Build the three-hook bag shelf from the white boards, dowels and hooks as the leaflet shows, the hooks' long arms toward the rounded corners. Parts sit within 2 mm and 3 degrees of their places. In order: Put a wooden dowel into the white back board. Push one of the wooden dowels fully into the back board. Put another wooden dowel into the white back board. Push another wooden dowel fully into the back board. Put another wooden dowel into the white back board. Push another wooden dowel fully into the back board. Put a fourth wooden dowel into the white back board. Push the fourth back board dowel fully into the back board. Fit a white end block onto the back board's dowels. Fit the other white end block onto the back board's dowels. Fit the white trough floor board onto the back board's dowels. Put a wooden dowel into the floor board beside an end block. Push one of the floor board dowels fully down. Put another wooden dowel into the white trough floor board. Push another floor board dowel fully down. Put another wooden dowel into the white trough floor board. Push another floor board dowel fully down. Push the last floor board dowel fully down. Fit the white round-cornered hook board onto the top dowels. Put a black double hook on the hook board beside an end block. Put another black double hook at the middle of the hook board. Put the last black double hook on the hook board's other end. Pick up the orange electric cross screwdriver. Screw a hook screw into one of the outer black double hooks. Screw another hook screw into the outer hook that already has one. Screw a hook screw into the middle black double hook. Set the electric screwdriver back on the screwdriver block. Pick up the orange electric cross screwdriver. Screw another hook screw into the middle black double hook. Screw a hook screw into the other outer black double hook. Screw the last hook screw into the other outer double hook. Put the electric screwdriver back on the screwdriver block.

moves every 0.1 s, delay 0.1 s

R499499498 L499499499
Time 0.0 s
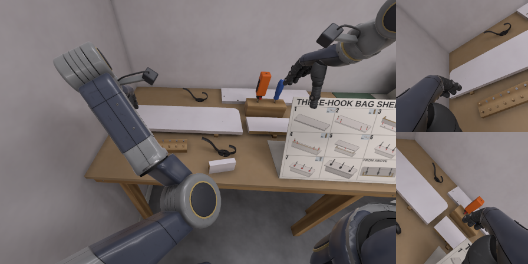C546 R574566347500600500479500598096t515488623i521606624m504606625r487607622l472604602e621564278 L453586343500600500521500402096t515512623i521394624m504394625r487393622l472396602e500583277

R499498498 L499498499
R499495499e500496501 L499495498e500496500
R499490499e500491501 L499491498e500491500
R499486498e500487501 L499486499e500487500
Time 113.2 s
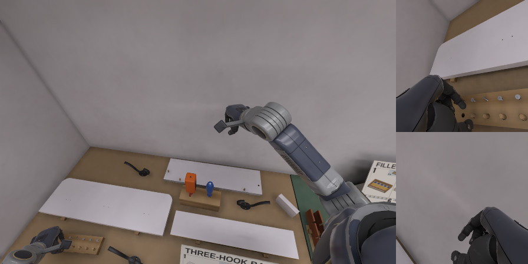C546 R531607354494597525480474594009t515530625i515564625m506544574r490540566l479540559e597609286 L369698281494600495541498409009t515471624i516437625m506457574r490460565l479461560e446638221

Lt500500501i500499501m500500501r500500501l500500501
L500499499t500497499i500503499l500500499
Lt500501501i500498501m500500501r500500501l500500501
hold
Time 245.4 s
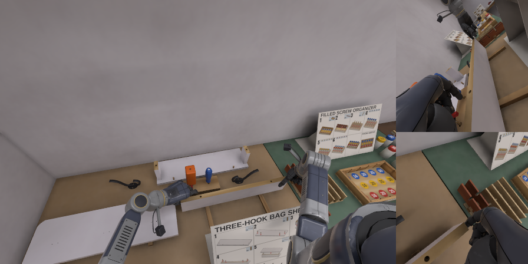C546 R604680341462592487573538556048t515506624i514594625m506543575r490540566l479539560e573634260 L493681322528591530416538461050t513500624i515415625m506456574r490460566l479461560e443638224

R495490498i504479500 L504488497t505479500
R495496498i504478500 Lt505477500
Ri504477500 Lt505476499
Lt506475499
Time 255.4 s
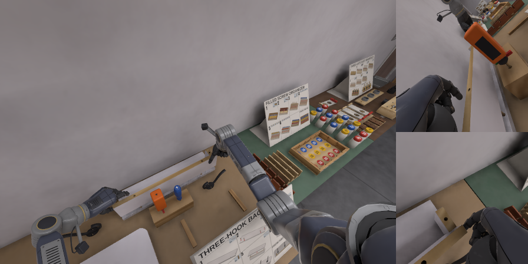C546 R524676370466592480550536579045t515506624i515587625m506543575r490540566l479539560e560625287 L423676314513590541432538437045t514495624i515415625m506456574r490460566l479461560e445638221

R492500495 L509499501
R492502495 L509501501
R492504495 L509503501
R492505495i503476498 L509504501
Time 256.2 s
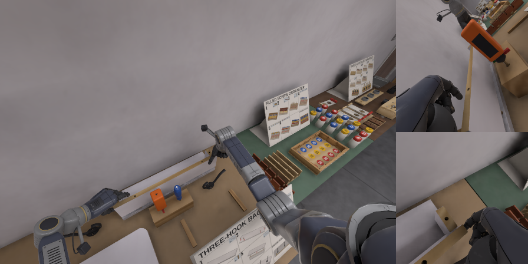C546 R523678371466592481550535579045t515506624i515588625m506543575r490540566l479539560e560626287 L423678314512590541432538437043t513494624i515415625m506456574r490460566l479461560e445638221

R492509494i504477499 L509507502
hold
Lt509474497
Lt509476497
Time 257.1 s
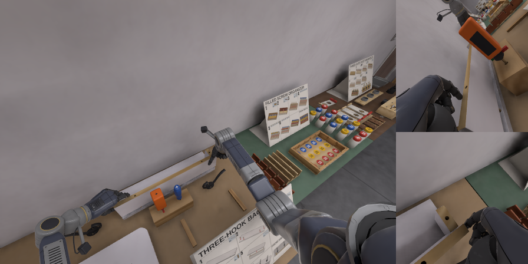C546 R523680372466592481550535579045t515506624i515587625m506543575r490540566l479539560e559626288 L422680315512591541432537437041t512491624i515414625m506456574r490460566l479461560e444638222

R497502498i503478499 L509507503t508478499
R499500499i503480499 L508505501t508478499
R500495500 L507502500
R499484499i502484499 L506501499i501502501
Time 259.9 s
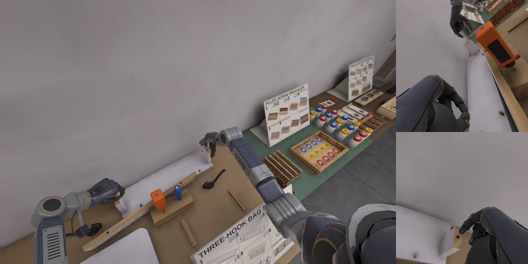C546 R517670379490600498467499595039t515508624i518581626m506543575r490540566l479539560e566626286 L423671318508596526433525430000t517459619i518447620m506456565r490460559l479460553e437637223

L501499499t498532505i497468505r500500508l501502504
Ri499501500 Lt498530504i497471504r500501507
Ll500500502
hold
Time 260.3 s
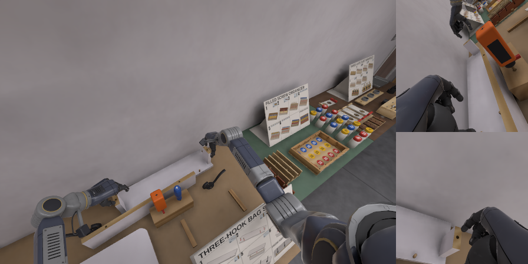C546 R517670379490600498467499594042t515508624i515585626m506543575r490540566l479539560e566625285 L423671317508596525433524430037t515489624i515417625m506456574r490460565l479461557e437637222

hold
Ll500500501
Ll500500501
hold
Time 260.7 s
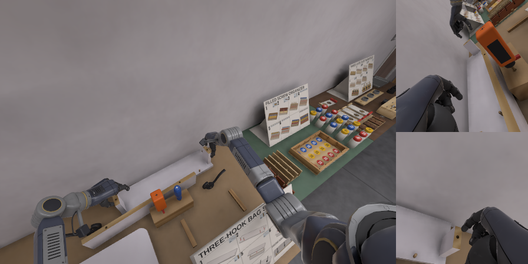C546 R517670379490600498467499594042t515508624i515586625m506543575r490540566l479539560e566625285 L423671317508596525433524430042t515492624i515415625m506456574r490460566l479461558e437637223

R500499499
hold
hold
hold
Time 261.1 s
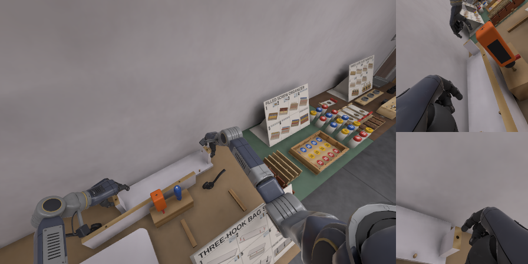C546 R517670379490600498467499594042t515508624i515586625m506543575r490540566l479539560e566625285 L423671317508596525433524430042t515492624i515415625m506456574r490460566l479461559e437637223

hold
hold
hold
R501492499 L500492499
R501486499 L500486499
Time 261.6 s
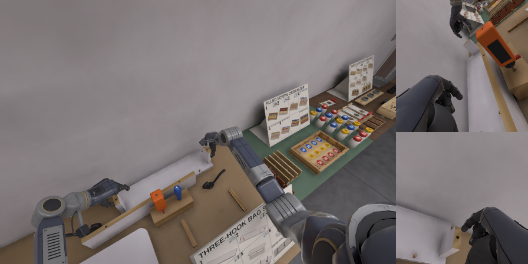C546 R517670379490600498467499594042t515508624i515586625m506543575r490540566l479539560e566625285 L423671317508596525433524430042t515492624i515415625m506456574r490460566l479461559e437637223

R500489499 L501490499
L501496499
R500498499
hold
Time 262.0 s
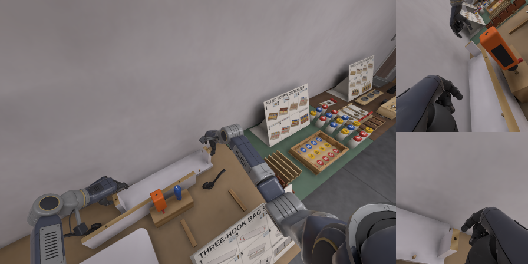C546 R517666379490600498467499594042t515508624i515586625m506543575r490540566l479539560e566625286 L424667317508596525433524430042t515492624i515415625m506456574r490460566l479461559e436636223

R499499498500501500500t500498500i500502500 L499500498
R495500491497506501500 L496502493500501499500
R489500483494511501500i500502500 L492504487501503499500
R486499479493515501500 L486506480502504499500
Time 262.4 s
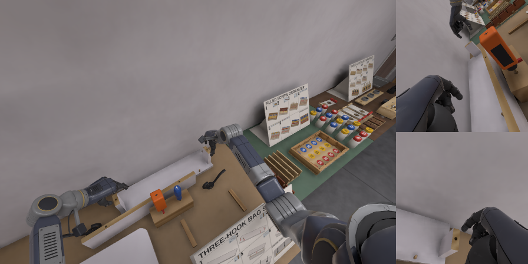C546 R516666377490599496471500596044t515506624i515587625m506543575r490540566l479539560e565626285 L423667316509596525433525430042t515492624i515415625m506456574r490460566l479461559e436636222

R485499477492517502500 L482508476502504498500
R484500476491517502500 L480511472502505498500
R484501476491517501500 L478511470502506498500
R484503476492517501500 L477511470502506499500
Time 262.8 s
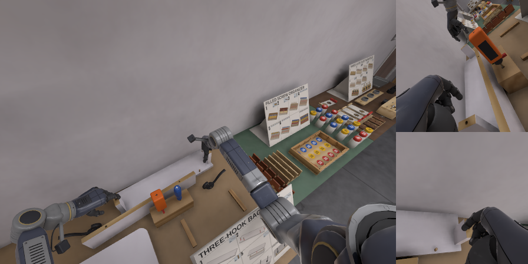C546 R509666368485598487494512599045t516506624i515588625m506543575r490540566l479539560e561628283 L416671307513595528429528435042t515492624i515415625m506456574r490460566l479461559e437637221

R484506476492517502500 L477511470502506499500
R487511480491517502500 L478511470502506498500
R491514485491517501500 L479510471502506498500
R492518486491517501500 L482509475502505499500
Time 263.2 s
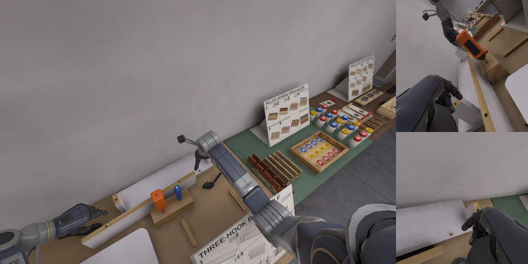C546 R502669358479596480520524595045t516506624i515588625m506543575r490540566l479539560e557629281 L406676294518594530425533443042t515492624i515415625m506456574r490460566l479461559e434636220

R492520486492516502500 L486507479501504499500
R493519488493514502500 L490505485501503499500
R496515490494511501500 L493503490501502500500
R498507494497506501500 L498501495500501500500e493498497
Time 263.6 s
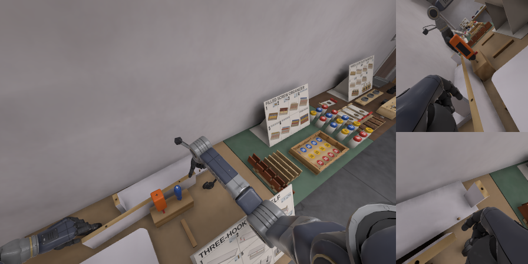C546 R498677352471592474541536584045t516506624i515588625m506543575r490540566l479539560e553629281 L399679285522592532422536449042t515492624i515415625m506456574r490460566l479461559e429634219

R500502498 L501500498
hold
hold
L501499499
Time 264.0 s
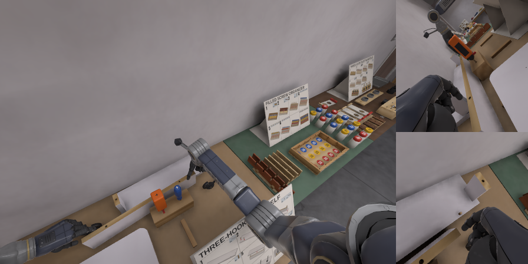C546 R498679351469591474545539580045t516506624i515588625m506543575r490540566l479539560e552629281 L398680284522592531421536450042t515492624i515415625m506456574r490460566l479461559e427634218

R501499499
R502499499
R503499499 L502499499
hold
hold
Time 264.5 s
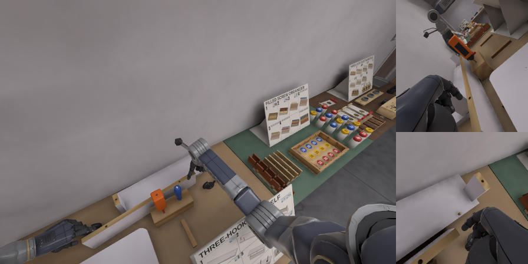C546 R498679351469591474545539581045t516506624i515588625m506543575r490540566l479539560e552629281 L399680284522592531421536450042t515492624i515415625m506456574r490460566l479461559e427634218

hold
R500507498 L501507499
R499515498 L500513499
R500517498 L500514499
R500514499e501499502 L501513500
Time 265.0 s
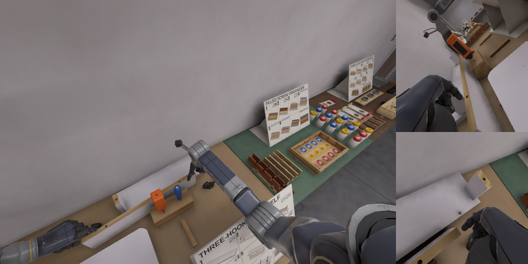C546 R498682351469591473545539581045t516506624i515588625m506543575r490540566l479539560e552629281 L399683284522592531421536450042t515492624i515415625m506456574r490460566l479461559e427634218

R498509498 L503509501
R497504497 L504505501
R496501495 L506502502
R496499494 L507500503
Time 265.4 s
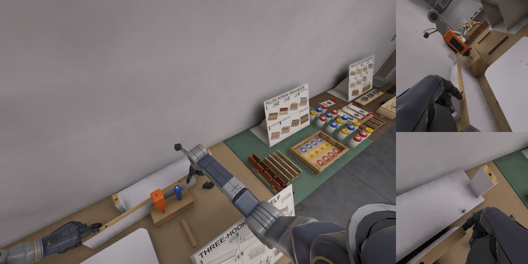C546 R497687350469591473545539581045t516506624i515588625m506543575r490540566l479539560e552629281 L399687284522592531421536450042t515492624i515415625m506456574r490460566l479461559e427634218

R494499494 L507499503
R493500494 L507499503
R495500495i501494501 Lt501495501
Ri502491501 Lt501492501
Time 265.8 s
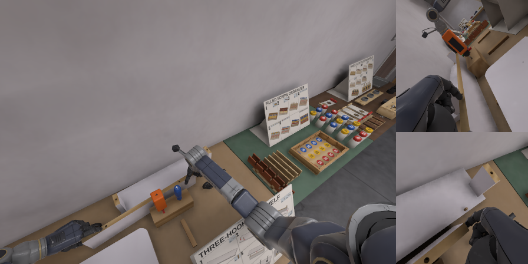C546 R495687349469592474546538581048t516506624i514595624m506543575r490540566l479539560e551630281 L401687286522593531421535449047t514498624i515415625m506456574r490460566l479461559e428634219

Ri502488501 L503500501t501490501
Ri503487501 Lt501488501
R498499497i503485501 L503499501t501487501
R497494497i503484502 L503494500t501486500
R497488497i503483502 L504487500t501485500
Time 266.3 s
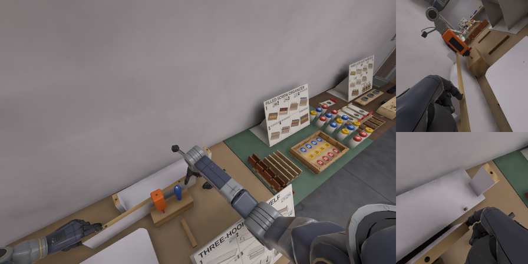C546 R495686348470592474546538580048t515506624i514595624m506543575r490540566l479539560e551630280 L401687286521593531421535449048t515499624i515415625m506456574r490460566l479461559e428634219

R498483497i503482501 L504483500t501483500
R498482497i503481501 L504483500t501481500
R498482496i503480501 L505483500t501480500
R497483497 L505482501t500478499
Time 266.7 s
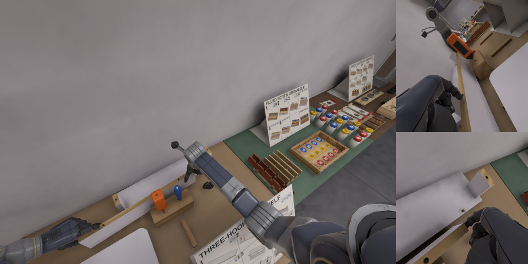C546 R495680348470592474546538580047t515506624i515593625m506543575r490540566l479539560e551629281 L401681286521593531421535449048t515499624i515415625m506456574r490460566l479461559e430635218

R497484497i502480500 L505484501t500477499
R497486496i502479500 L505486501t500476499
R496491496i503478500 L505491501t501476499
Ri503478500 Lt501475498
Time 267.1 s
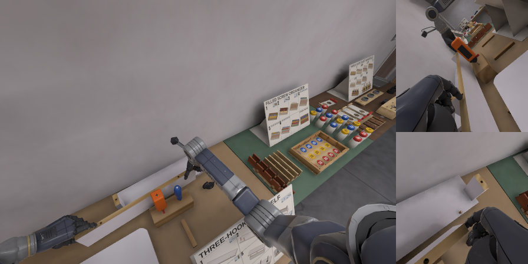C546 R495674348470592474546538580047t516506624i514592625m506543575r490540566l479539560e551629281 L401675286521593531421535449047t515497624i515415625m506456574r490460566l479461559e430635218

Ri503477500 Lt501474498
hold
Ri504476499 Lt501474498
Ri504475499 Lt502474498
